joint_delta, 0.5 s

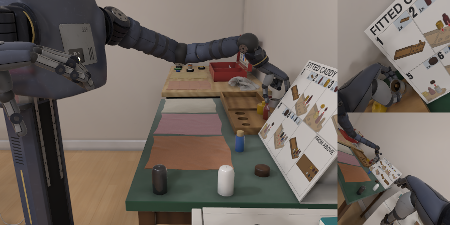R joints 87 114 -86 123 151 -50 -69, 359 -341 1032, 29 41 -87, 50 71 50, 96, tips 15 -12 123, 21 106 124, 4 106 125, -13 107 122, -28 104 102. L joints 44 58 -38 92 42 -74 44, 605 430 872, -1 0 -100, -93 -37 0, 35, tips 15 -20 124, 24 -70 125, 6 -70 125, -10 -43 55, -22 -42 50. Torso joints 638. Base. Camera 715 -664 1150, -42 86 -29, 90 43 -3

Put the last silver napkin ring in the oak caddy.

L488496497494491516504485t501485497i499508498m500506498r500500500l501500500 B500500500
